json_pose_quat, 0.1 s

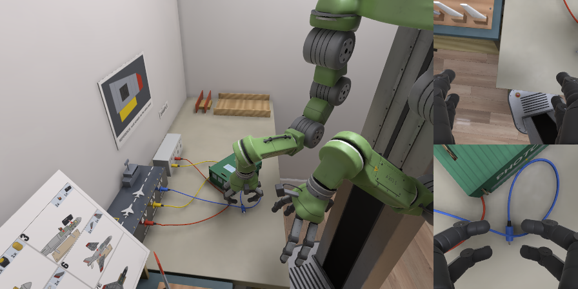R 373 -108 53, -3 -21 -98, -99 14 0, 35, tips 19 -25 131, 18 26 131, -18 26 131, -18 -25 131. L 346 153 187, 34 -6 -94, -29 -96 -5, 126, tips 18 74 147, 18 -74 147, -18 -74 147, -18 74 147. Base. Camera 596 501 732, -18 -80 -57, -97 24 -3
{"right": {"position": [0.373, -0.108, 0.053], "rotation": [0.078, 0.652, -0.751, 0.070], "gripper": 0.035, "thumb": [0.019, -0.025, 0.131], "index": [0.018, 0.026, 0.131], "middle": [-0.018, 0.026, 0.131], "ring": [-0.018, -0.025, 0.131]}, "left": {"position": [0.346, 0.153, 0.187], "rotation": [0.003, 0.973, -0.150, 0.177], "gripper": 0.126, "thumb": [0.018, 0.074, 0.147], "index": [0.018, -0.074, 0.147], "middle": [-0.018, -0.074, 0.147], "ring": [-0.018, 0.074, 0.147]}, "base": [0.000, 0.000, 0.000]}

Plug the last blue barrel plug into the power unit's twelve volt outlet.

{"right": {"position": [0.370, -0.111, 0.040], "rotation": [0.079, 0.653, -0.750, 0.067]}}
